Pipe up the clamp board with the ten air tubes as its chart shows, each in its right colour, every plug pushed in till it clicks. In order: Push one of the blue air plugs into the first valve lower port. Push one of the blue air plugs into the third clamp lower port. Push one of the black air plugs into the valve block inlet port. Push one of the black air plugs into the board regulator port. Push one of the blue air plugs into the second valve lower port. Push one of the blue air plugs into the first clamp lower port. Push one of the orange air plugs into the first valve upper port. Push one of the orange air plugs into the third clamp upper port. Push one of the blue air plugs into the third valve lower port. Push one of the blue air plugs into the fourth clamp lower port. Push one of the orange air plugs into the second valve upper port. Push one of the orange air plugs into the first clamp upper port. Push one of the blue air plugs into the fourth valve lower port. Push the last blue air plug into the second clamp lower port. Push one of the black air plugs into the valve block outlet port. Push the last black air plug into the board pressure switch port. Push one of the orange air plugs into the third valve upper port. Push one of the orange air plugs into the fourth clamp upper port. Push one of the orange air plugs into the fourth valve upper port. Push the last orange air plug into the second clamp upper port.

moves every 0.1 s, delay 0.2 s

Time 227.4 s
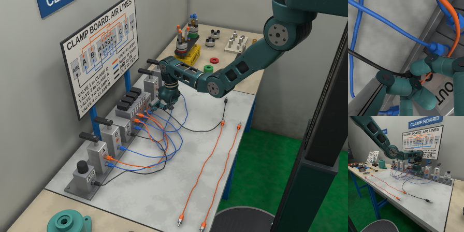C540 R480737543451587509421451537022t500528604i513508635m487507634e542671500

Ri496498498m504498498
R500500500
hold
hold
R502500499t500502500
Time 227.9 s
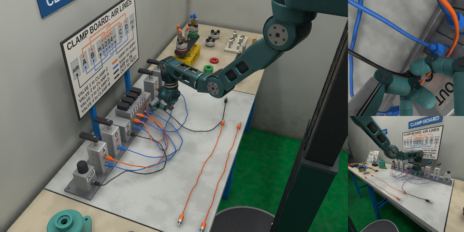C540 R480737543451587509421451537022t500527605i513508635m487508635e542671500

R504500498t500502501
R506500498
R506500498
Rt500500498
Rt500499497
